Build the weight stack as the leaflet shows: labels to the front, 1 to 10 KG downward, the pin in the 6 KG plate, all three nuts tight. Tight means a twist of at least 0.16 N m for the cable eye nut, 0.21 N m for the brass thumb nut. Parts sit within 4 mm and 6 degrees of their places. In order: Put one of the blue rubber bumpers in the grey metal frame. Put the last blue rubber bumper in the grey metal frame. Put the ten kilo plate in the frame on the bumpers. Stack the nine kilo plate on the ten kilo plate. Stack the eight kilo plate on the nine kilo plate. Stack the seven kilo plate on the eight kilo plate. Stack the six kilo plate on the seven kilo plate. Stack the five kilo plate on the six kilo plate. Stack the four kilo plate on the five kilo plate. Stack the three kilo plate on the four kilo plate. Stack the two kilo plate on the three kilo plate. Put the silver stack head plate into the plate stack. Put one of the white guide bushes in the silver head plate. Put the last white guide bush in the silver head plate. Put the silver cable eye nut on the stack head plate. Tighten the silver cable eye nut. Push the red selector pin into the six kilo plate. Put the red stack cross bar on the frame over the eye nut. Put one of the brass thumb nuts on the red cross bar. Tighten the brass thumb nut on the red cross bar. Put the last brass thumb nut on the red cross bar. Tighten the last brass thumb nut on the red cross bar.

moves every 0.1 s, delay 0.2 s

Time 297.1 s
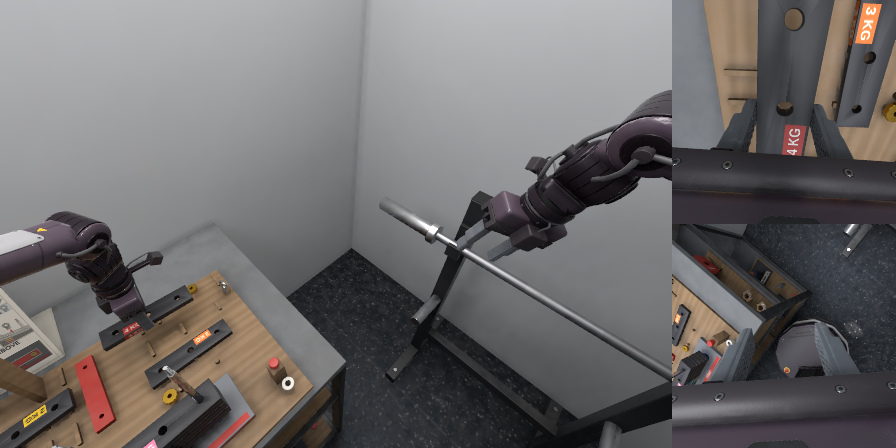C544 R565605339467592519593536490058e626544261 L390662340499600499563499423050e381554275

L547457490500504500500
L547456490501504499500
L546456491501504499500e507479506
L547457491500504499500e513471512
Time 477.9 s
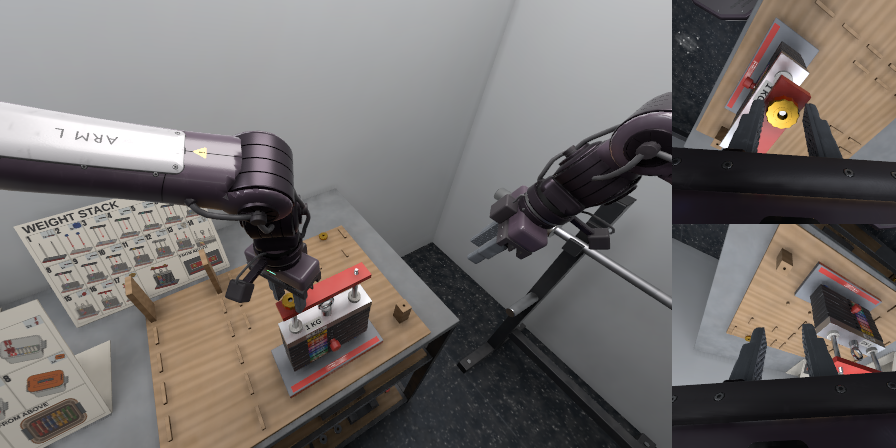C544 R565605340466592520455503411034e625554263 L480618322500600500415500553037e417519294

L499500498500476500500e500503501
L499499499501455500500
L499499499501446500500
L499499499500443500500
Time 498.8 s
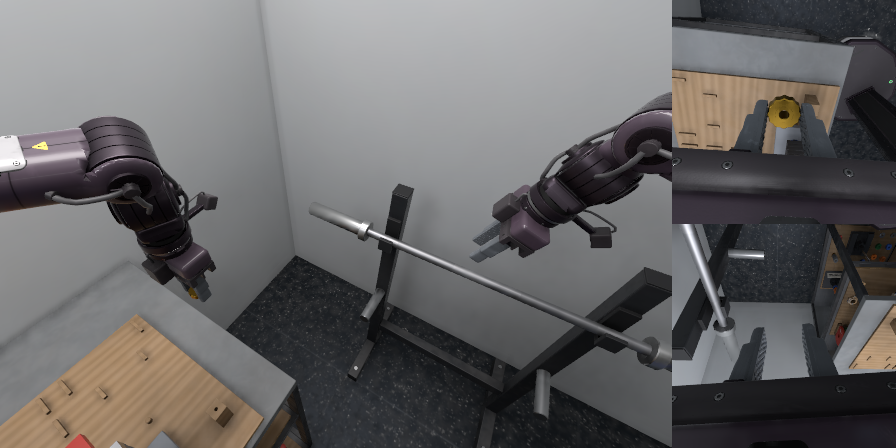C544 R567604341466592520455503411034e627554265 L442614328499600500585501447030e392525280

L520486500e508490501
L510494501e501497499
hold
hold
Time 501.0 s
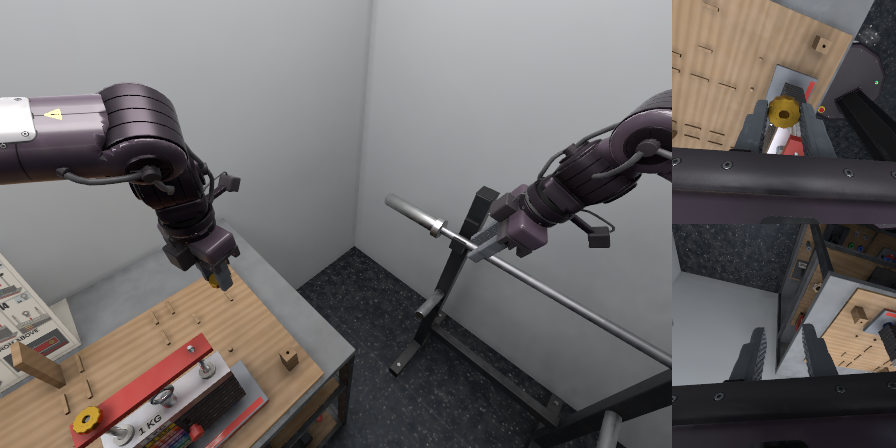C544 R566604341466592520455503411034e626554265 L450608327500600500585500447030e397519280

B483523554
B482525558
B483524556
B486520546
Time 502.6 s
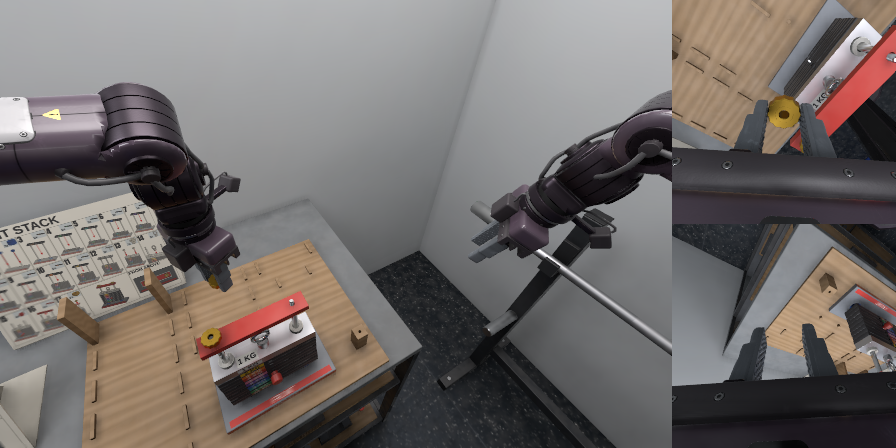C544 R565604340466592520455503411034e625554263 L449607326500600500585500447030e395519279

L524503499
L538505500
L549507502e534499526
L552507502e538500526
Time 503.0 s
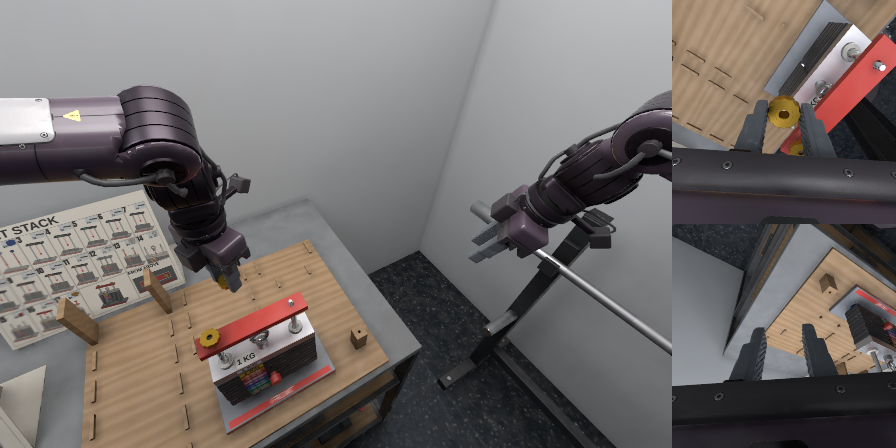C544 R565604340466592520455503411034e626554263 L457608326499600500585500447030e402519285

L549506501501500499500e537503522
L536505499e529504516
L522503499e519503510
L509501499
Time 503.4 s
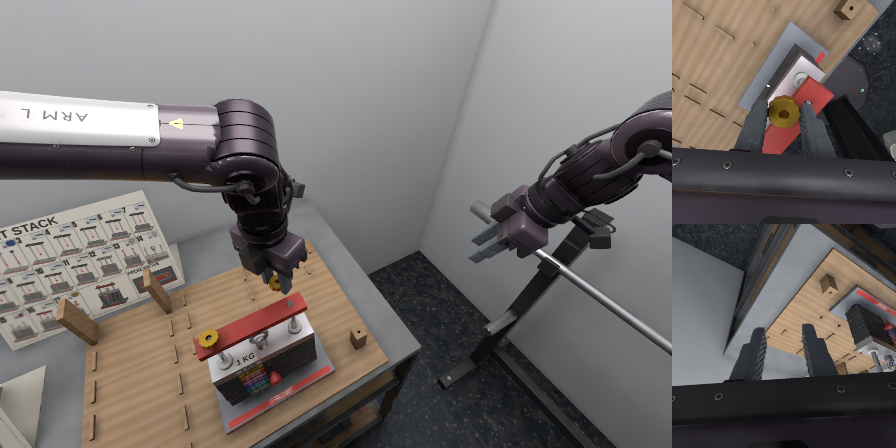C544 R565605340466592520455503411034e625554263 L477612327499600500585501447030e414519292

hold
L499499499
hold
hold
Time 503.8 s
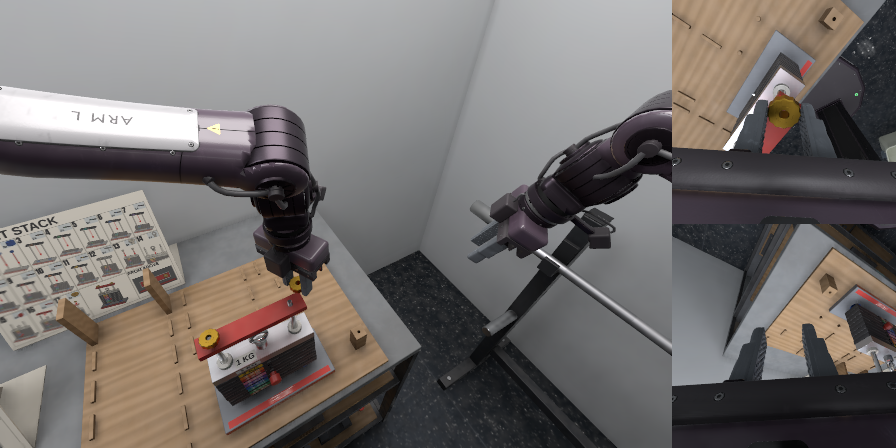C544 R565605340466592520455503411034e625554263 L483613327500600500585500447030e419520295

hold
L498499498
L496498497
L495498497
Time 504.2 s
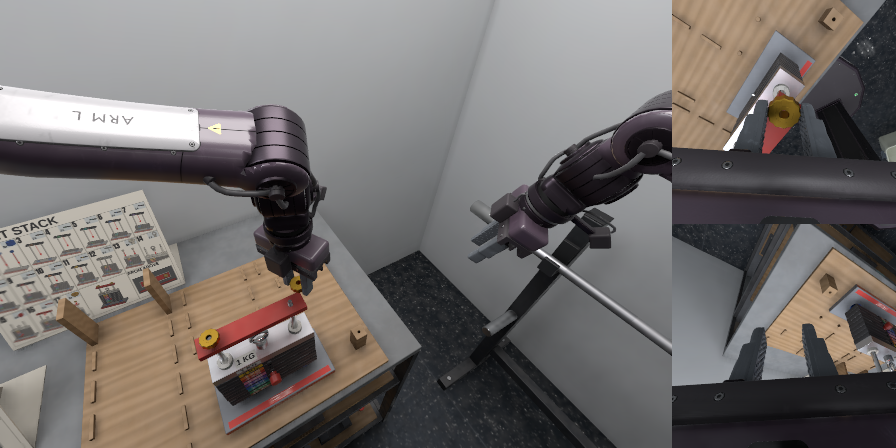C544 R565605340465592520455503411034e625554263 L483613327500600500585500447030e419520295

L496498497
L498499498
hold
hold
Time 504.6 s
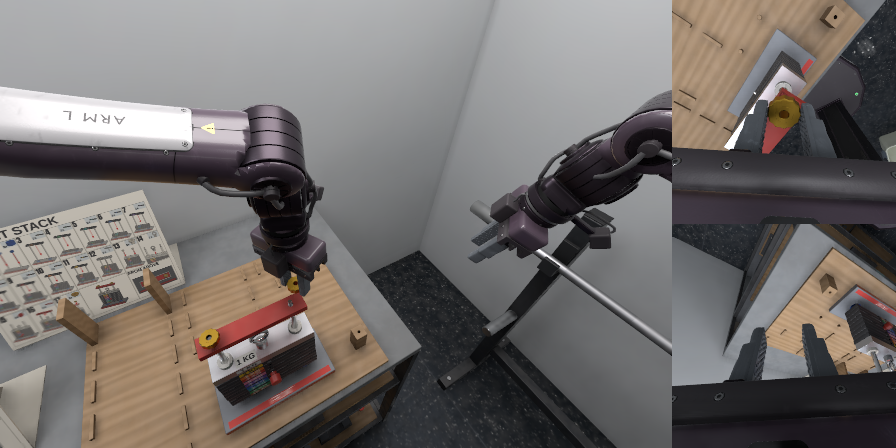C544 R565605340466592520455503411034e625554263 L482612326500600500585500447030e418519294

L497501494
L494502489
L493502487
L493502488
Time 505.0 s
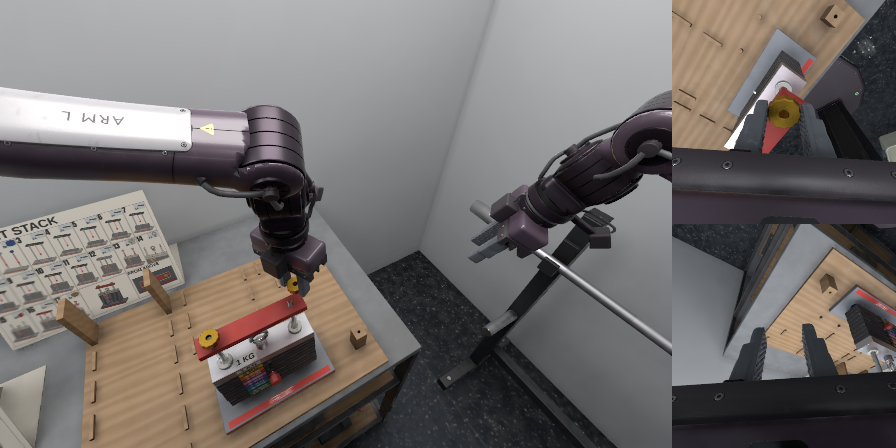C544 R565605340465592520455503411034e625554263 L481613325500600500585500447030e416520294

L495504492
L498506496499500500500
L499506498
L499505499
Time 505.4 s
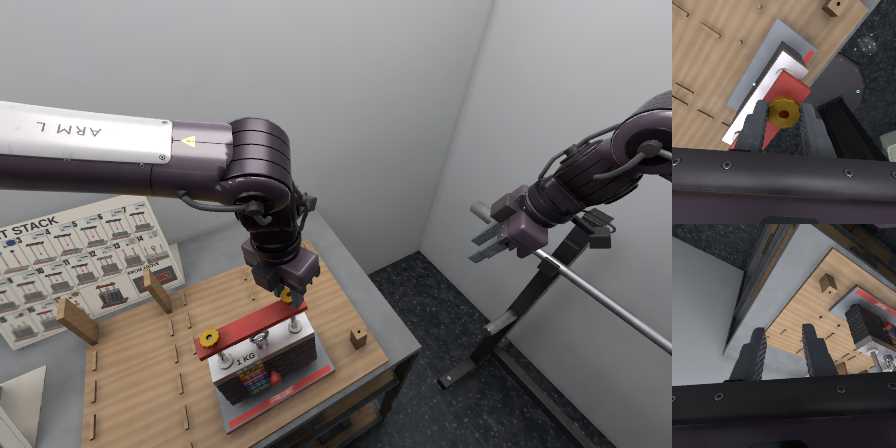C544 R565605340466592520455503411034e625554263 L480614321500600500585500447030e414521293

L499503498
L499501498
hold
hold
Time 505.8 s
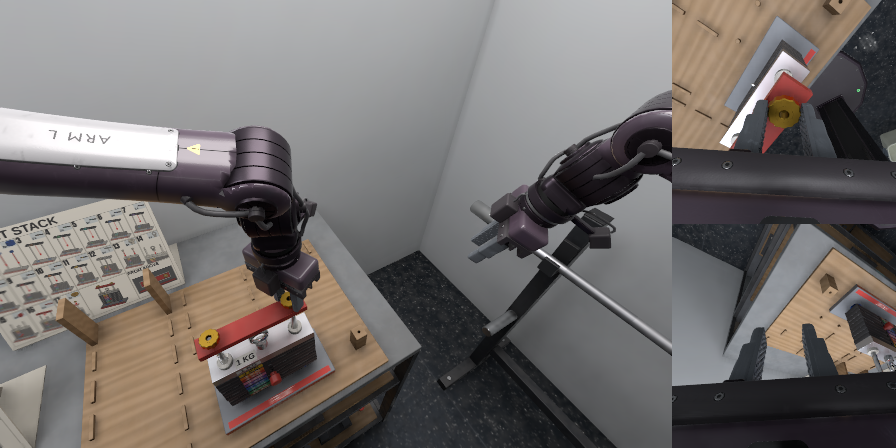C544 R565605340465592520455503411034e625554263 L479617321500600500585500447030e414522294

L499499498500524500500e504494498
L499499498500549500500
L499500498500557500500e507488496
L499500498500557500500
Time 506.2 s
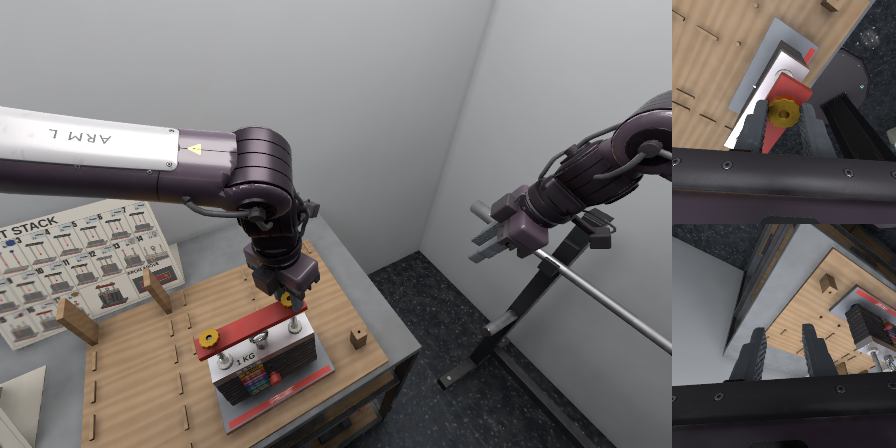C544 R565604340466592520455503411034e625554263 L479616321500600500568500427030e416519293

L499500498500557500500
L499500498500557500500e508488496
L499500498500558500500
L499500498500558500500e510488495
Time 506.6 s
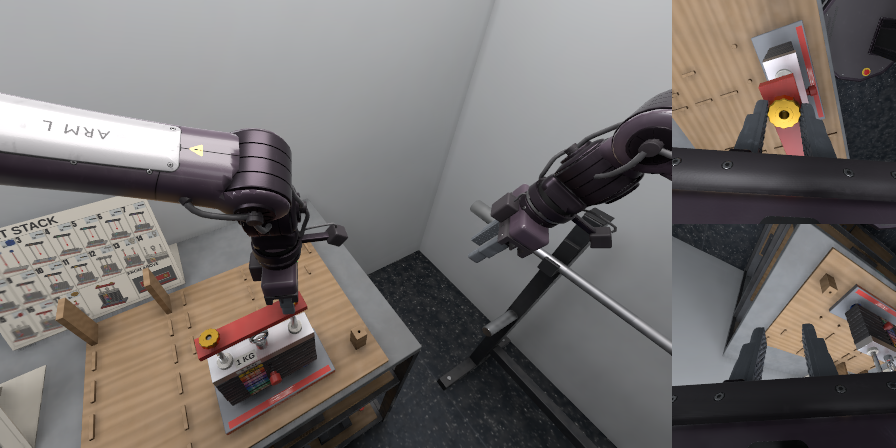C544 R565604340466592520455503411034e625554263 L479616321500600500487500401030e418514291

L499500497500557500500
L499499497500557500500e511488495
L499499497499557500500
L499499497499558500500
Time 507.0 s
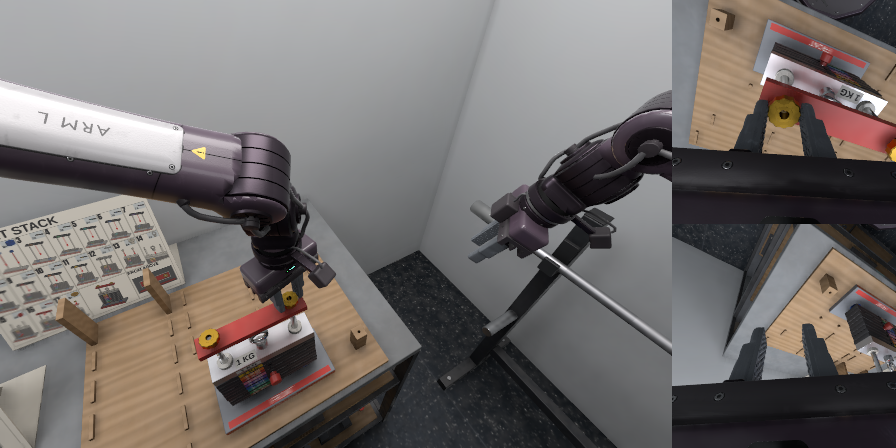C544 R565605339465592520455503411034e625554263 L479616321500600500415500448030e422508288

L499499497500558500500e506496498
L499499497500557500500e502501501
L499499497500557500500e503501501
L499500497500557500500e503500502
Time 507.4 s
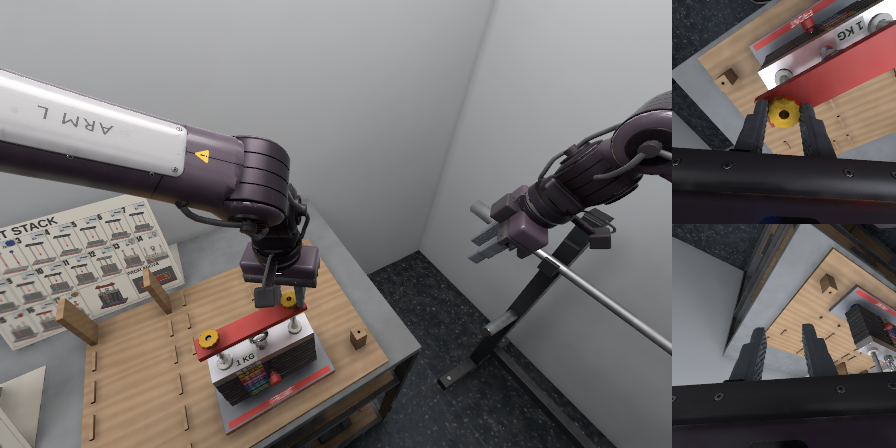C544 R565605339465592520455503411034e625554263 L479617321500600500406500533030e424506286

L499500497500557500500e504500501
L499500497500557500500e502502502
L498500497500558500500e502501502
L498500497500558500500e501502502
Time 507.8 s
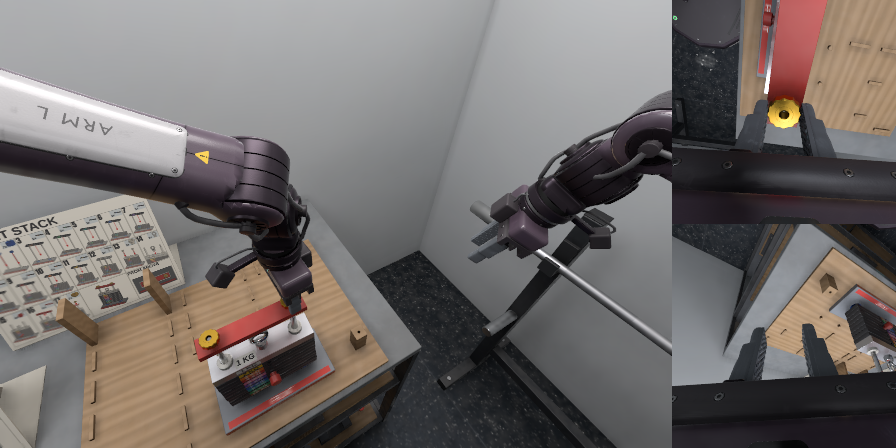C544 R565605339466592520455503411034e625554263 L480617321500600500466500594030e424505286

L498500498500557500500e501503502
L498500498500557500500e502502502
L498500498500557500500
L499500498500553500510
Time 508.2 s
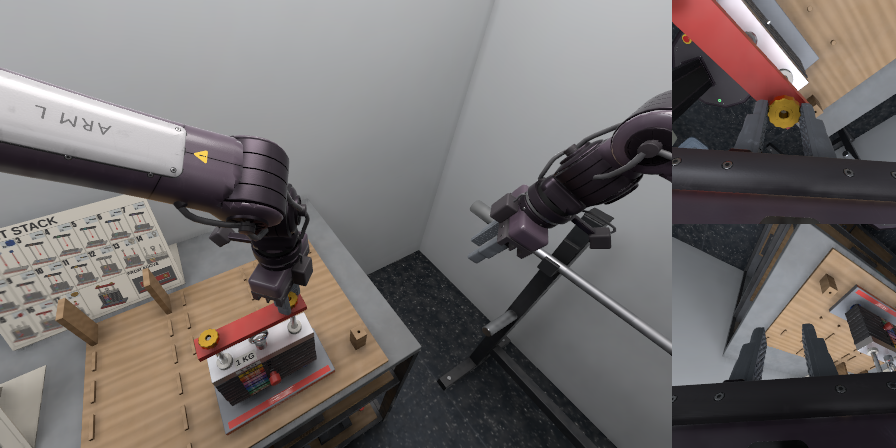C544 R565605340465592520455503411034e625554263 L479617321500600500552500586030e424505286

L499500498500532500507
L499500498500511500500
hold
hold
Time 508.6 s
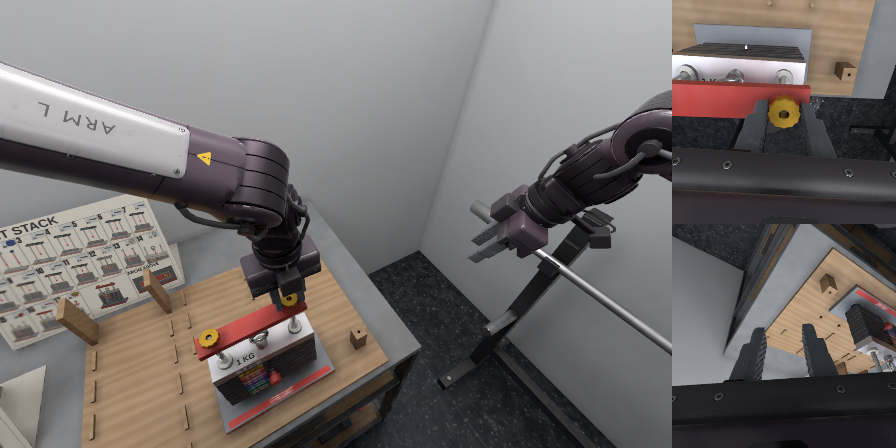C544 R565605340466592520455503411034e625554263 L479617321500600500592500540030e427503285

hold
L499499500501496500500
L499499500501476500500
L498499499500454500500
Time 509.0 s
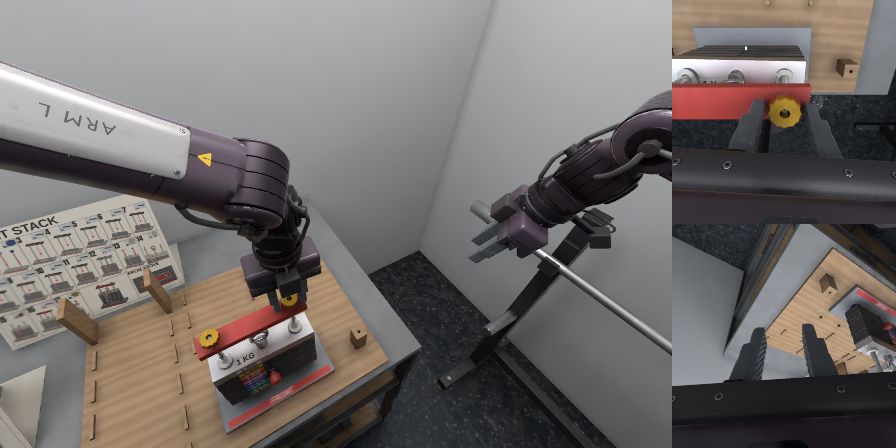C544 R565605340465592520455503411034e625554263 L480617321500600500592500540037e427503285

L498499499500445500500
L499500499500444500500
L499500498500444500500e493512507
L499499498500444500500
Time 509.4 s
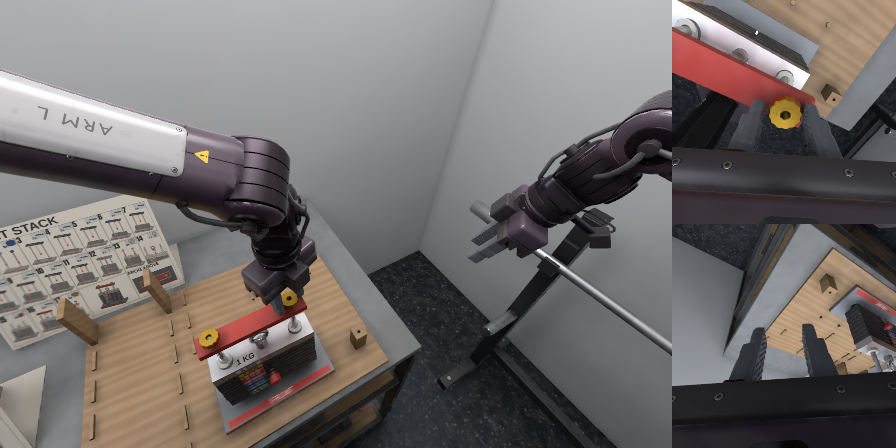C544 R565605340466592520455503411034e625554263 L479617321500600500545500589037e422508288

L500499498501444500500
L500500499501443500500
L499500499500444499500e495512506
L498500499500444499500
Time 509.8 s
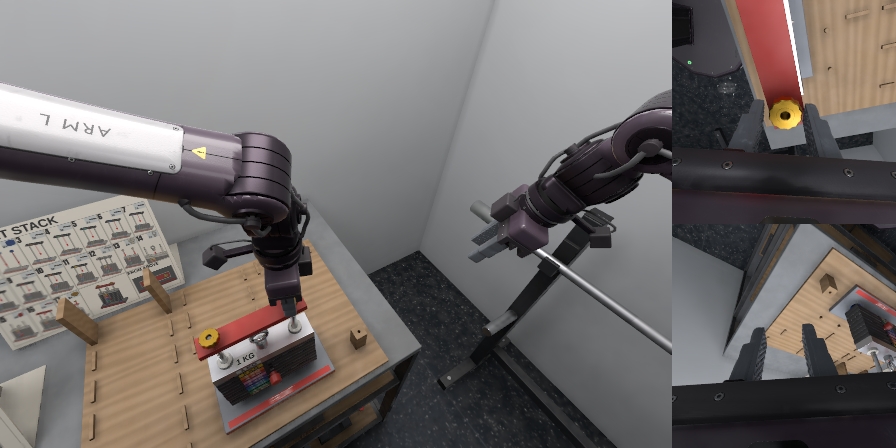C544 R565604340465592520455503411034e625554263 L479617321500600500461500592037e418514291

L499499499500444500500
L499499498500444500500
L499500499500443500500e499511506
L499500498500444500500
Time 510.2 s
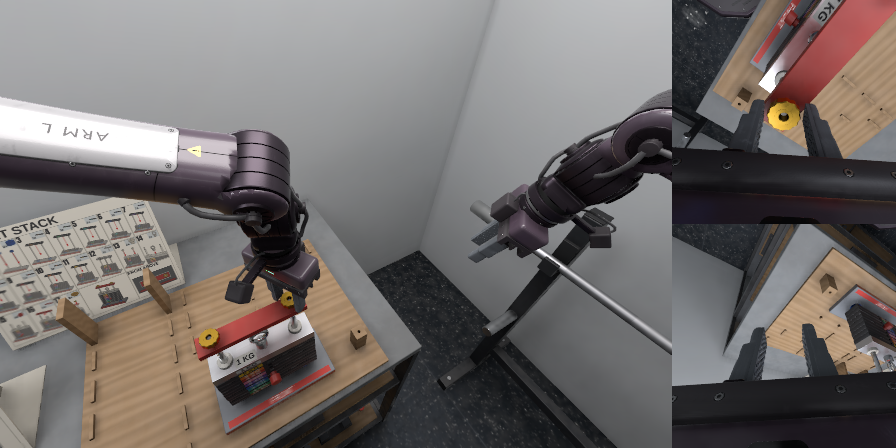C544 R565604340466592520455503411034e625554263 L480616321500600500404500530037e415519293

L499499498500444500500
L499499499500444500500e502505503
L499500499500444500500e504498501
L499500498500443500500
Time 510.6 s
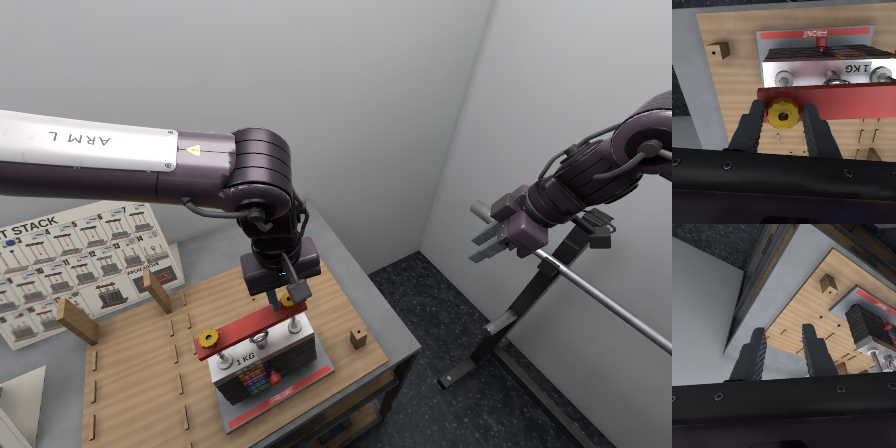C544 R565605340465592520455503411034e625554263 L479617321500600500416500446037e414523294

L500499498500443500500e502500501
L499500499500444500500e503499500
L499499499500444500500e502500501
L499499499500448500500e501498500
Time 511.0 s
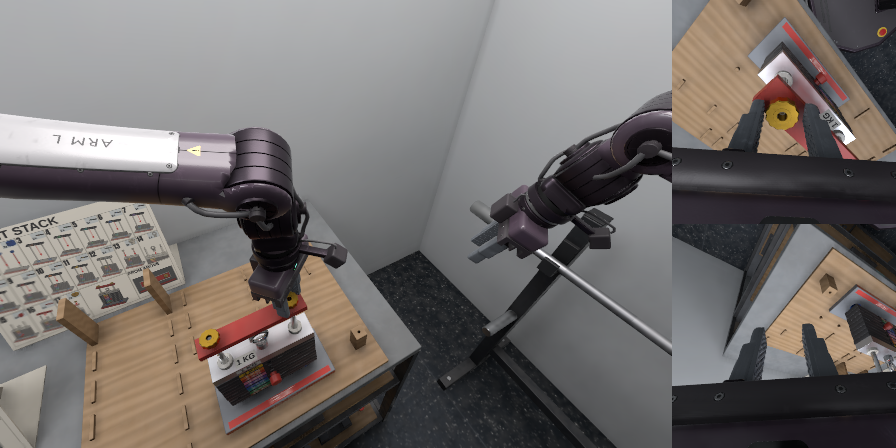C544 R565605340466592520455503411034e625554263 L479617321500600500488500401037e414523294

L499499499500468500500
L499500498500489500500
hold
hold
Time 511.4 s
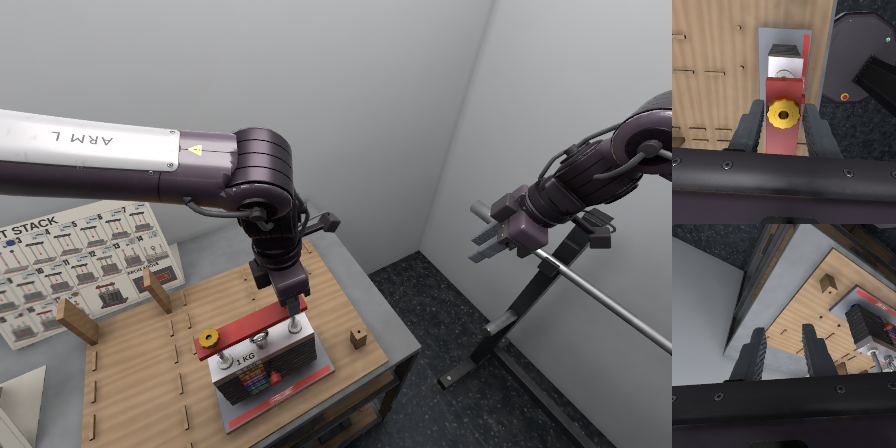C544 R565605340466592520455503411034e625554263 L479617321500600500547500412037e414523294

L499499499500476500500
L499499499500456500463e501499500
L499500499500469500500
L499499498500489500500e502496499
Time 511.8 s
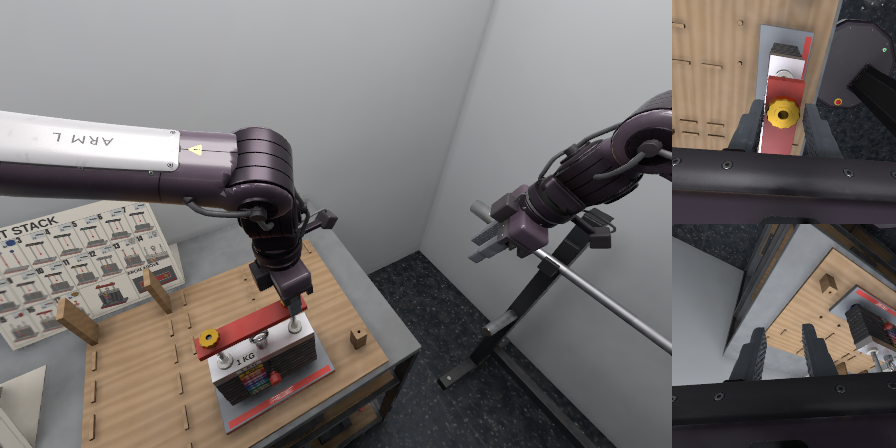C544 R565605340466592520455503411034e625554263 L479617321500600500568500427037e414523295

hold
hold
hold
L499500498500505500500
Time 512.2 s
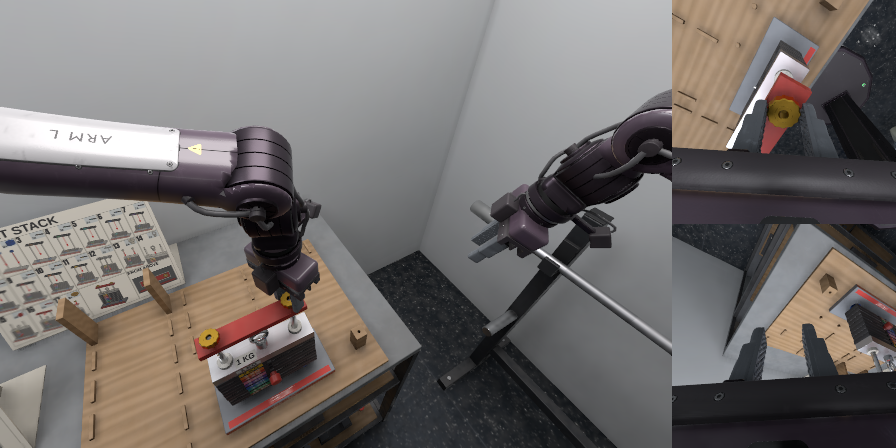C544 R565604340465592520455503411034e625554263 L479617321500600500580500441030e415522294

L499500498500525500500
L499500498500546500500e505492498
L499500498500554500500
L500500498500556500500e507488497
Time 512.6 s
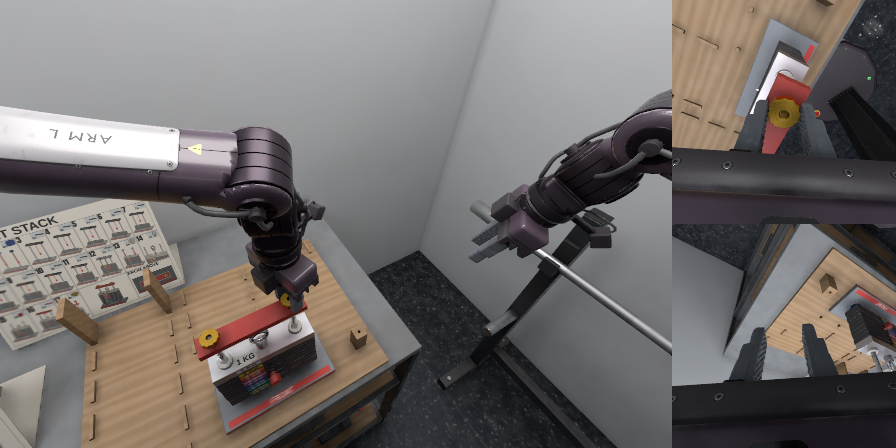C544 R565604340466592520455503411034e625554263 L479617321500600500562500421030e415520293

L500500498500557500500
L500500498500556500500e508489496
L500500498500556500500
L500500497500557500500e509488495
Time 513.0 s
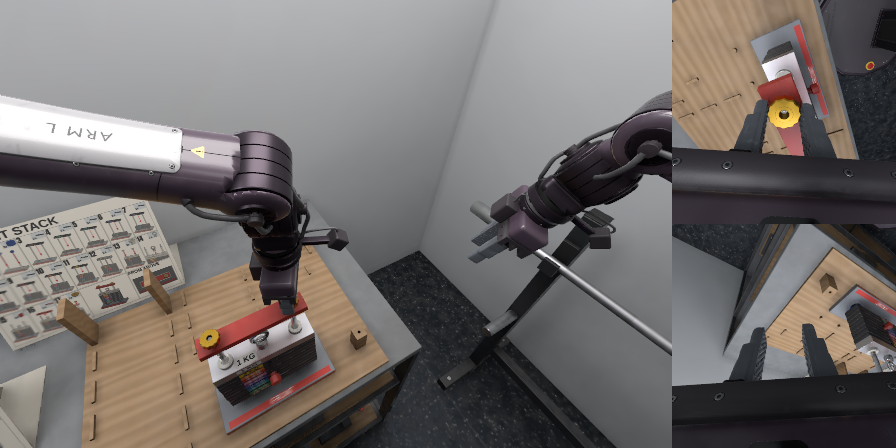C544 R565605340466592520455503411034e625554263 L479617321500600500480500402030e418515291

L500500497500557500500
L499500497499556500500e511488495
L499500497499556500500
L499500497500557500500
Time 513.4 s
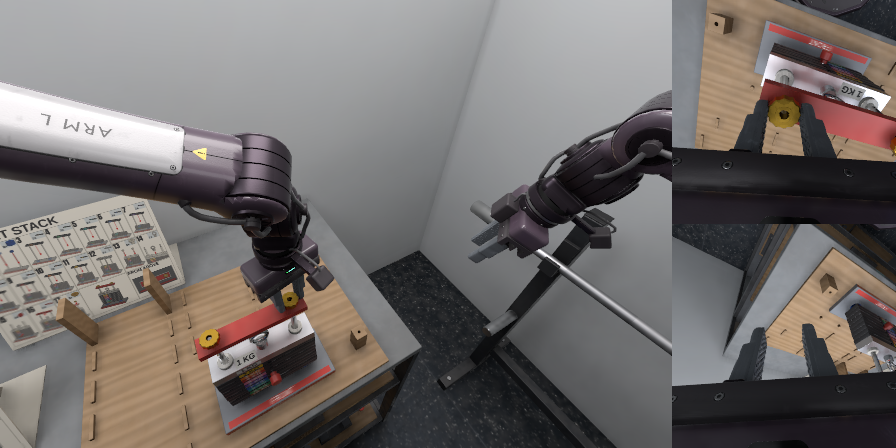C544 R565605340466592520455503411034e625554263 L479617321500600500412500452030e422509288

L499500497500557500500e507495498
L499500497500556500500
L499500497500556500500e502501502
L499500497500557500500
